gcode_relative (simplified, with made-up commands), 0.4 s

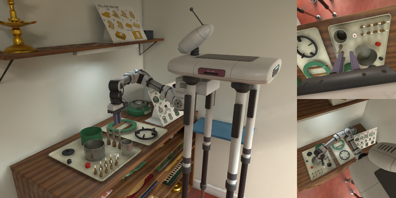R 471 365 1073, 0 0 -100, -10 99 0, 20. Base. Camera -401 1225 1613, 57 -76 -31, -80 -59 -2

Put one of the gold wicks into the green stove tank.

G91 G1 X-18.2 Y71.1 Z-58.8 A0.1 B-0.4 C1.0 S20.2
